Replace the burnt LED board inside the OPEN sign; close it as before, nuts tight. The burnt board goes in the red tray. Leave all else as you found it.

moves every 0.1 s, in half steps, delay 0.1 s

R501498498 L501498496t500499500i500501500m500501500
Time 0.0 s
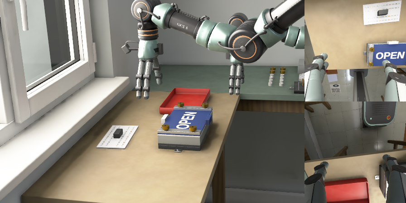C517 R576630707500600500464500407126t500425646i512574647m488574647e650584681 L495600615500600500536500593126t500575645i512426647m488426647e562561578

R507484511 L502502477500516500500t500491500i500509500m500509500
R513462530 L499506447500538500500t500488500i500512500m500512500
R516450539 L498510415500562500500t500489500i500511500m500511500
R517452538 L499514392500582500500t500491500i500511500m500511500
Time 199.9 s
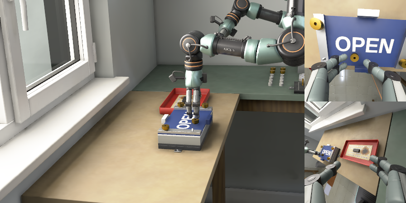C517 R560609773440566454489550586069t500456645i512543647m488542646e671587784 L530634652501600500528500596038t500528645i512473647m488473647e604578623

L502524501
L502528501t500495500i500505500m500505500
L502522501t500495500i500505500m500505500
L502514501t500495500i500505500m500505500
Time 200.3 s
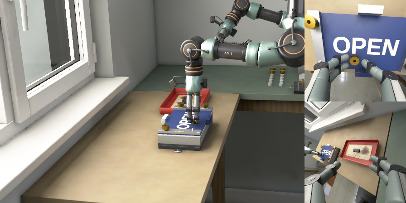C517 R560609773440566454489550586069t500456645i512543647m488542646e671587784 L530640652500600500528500596028t500523645i512478647m488478647e605579625

Lt500495500i500505500m500505500
Lt500495500i500505500m500505500
L503498499500498500500t500495500i500505500m500505500
L503498499500496500500t500501500i500501500m500506500
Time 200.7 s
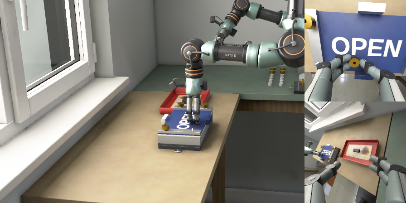C517 R560609773440566454489550586069t500456645i512543647m488542646e671587784 L530641652500600500528500596018t500518646i512483647m488483647e605580626

L502498501500496500500t500497499i500503499m500503499
L502498501500496500500t500491496i500506497m500506497
Lt500487495i500508497m500507497
L502498501500498500500t500490496i500506497m500506497
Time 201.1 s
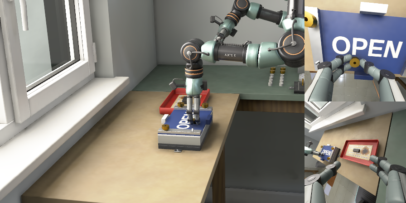C517 R560609773440566454489550586069t500456645i512543647m488542646e671587784 L530641652500600500525500597016t500518645i512484646m488484647e605580626

L502496501500496500500i500507498m500507498
L504480501t500491497
L503462497500498500500t500490497
L498466476502488501500m500508497
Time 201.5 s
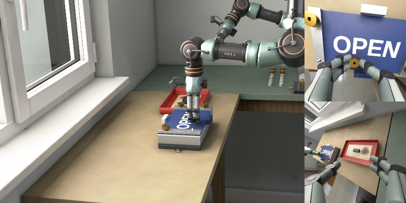C517 R560609773440566454489550586069t500456645i512543647m488542646e671587784 L530638652500600500523500597016t500517645i512484646m488484647e605579625

L494478451500474500500i500508497
L490490431500468500500t500490496
L486496419500468500500
L488502426500468500500t500489496
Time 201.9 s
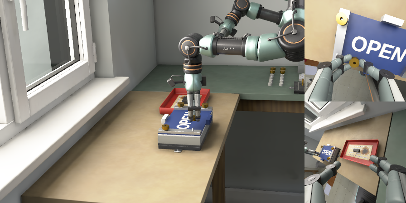C517 R560609773440566454489550586069t500456645i512543647m488542646e671587784 L528635640500600500504500600015t500517645i512484646m488484647e602571614

L491506442499468502500m500509497
L498504470499482502500i500509497
L501500490500494500500
hold
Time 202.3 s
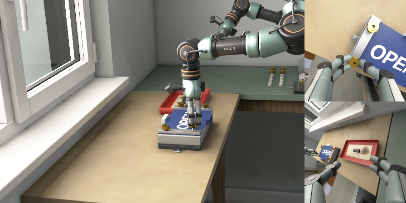C517 R560609773440566454489550586069t500456645i512543647m488542646e671587784 L526636630500600500486500599015t500517645i512484646m488484647e601564607

Lt500488495
Lm500510496
hold
L503498503i500510497
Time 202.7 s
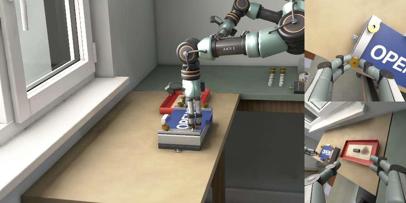C517 R560609773440566454489550586069t500456645i512543647m488542646e671587784 L526636630500600500486500599015t500516645i512484646m488484647e601564607

hold
L503496503
hold
hold
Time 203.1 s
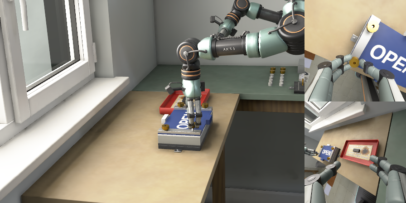C517 R560609773440566454489550586069t500456645i512543647m488542646e671587784 L526636630500600500486500599015t500516645i512484647m488484646e601564607

hold
L503500499
L503502499
L502506501
L501508503500510500500
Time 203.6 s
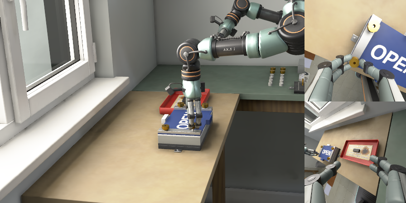C517 R560609773440566454489550586069t500456645i512543647m488542646e671587784 L526637630500600500486500599015t500516645i512484647m488484646e601564607

L504506501500548500500
L504502501499578502500
L506500502499560502500
hold
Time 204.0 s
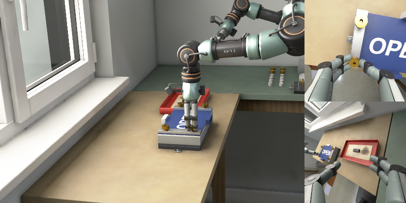C517 R560609773440566454489550586069t500456645i512543647m488542646e671587784 L526638630500600500523500597015t500516645i512484647m488484646e601565608

L504500501500504500500
hold
hold
Lt500491497i500507498m500507498
L504500501501502498500t500497499i500503499m500503499
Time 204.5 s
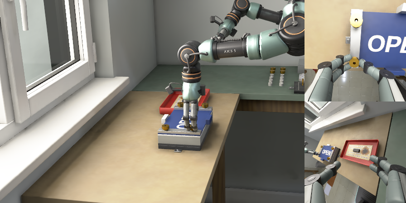C517 R560609773440566454489550586069t500456645i512543647m488542646e671587784 L526638630499600500528501596015t500516645i512484647m488484646e601565608

Lt500501500i500499500m500499500
L497500501500502500500t500502500i500498500m500498500
L466496507500498500500t500503500i500497500m500497500
L439494511500496500500t500504500i500496500m500496500
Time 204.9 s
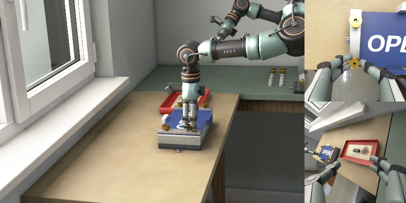C517 R560609773440566454489550586069t500456645i512543647m488543646e671587784 L525638630500600500530500595019t500519645i512483647m488482647e601566609

L463494496
L509496474499498502500
L556498460
L583498467
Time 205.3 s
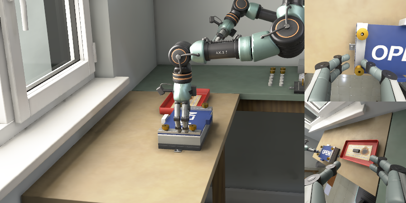C517 R559609774440566454489550586069t500456645i512543647m488542646e671587784 L520638627500600500528500596026t500522645i512479647m488479647e597567612

L589500493
L564498522t500490498
L513498541t500497499
L462498542
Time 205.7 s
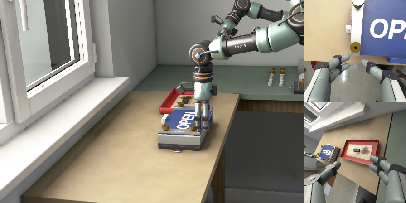C517 R560608773440566454489550586069t500456645i512543647m488542646e671587784 L535638628499600500528501596026t500522645i512479647m488479647e606556600

L429498539t500501500
L415498538i500504499
L432498513i500509498
L458498486m500510498
